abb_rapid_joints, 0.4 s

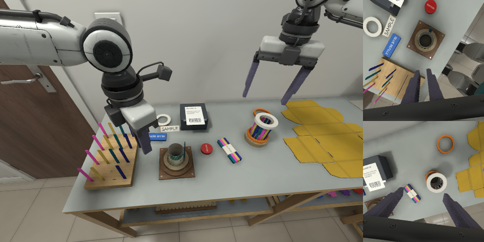R joints 113 51 -100 85 -76 99 -119, 501 -320 1047, 0 0 -100, -45 -89 0, 108. L joints 115 27 -103 110 110 -81 24, 385 71 992, 0 -1 -100, -82 -57 0, 18. Torso joints 351. Base. Camera 151 -9 1321, 69 -7 -72, -11 -99 0
T_ROB_R: MoveAbsJ [113.0,50.8,-100.1,85.1,-76.2,99.2,-119.0], vmax, fine, tool0;
T_ROB_R: g_MoveTo 107.6;
T_ROB_L: MoveAbsJ [114.6,26.6,-103.3,110.4,109.9,-80.6,24.3], vmax, fine, tool0;
T_ROB_L: g_MoveTo 18.0;
Set_torso [350.9];
Set_base [0.0,0.0,0.0];

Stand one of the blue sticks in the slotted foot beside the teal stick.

T_ROB_L: MoveAbsJ [113.0,43.6,-103.1,121.3,105.9,-84.3,-13.4], vmax, fine, tool0;
Set_base [-0.2,0.0,0.0];
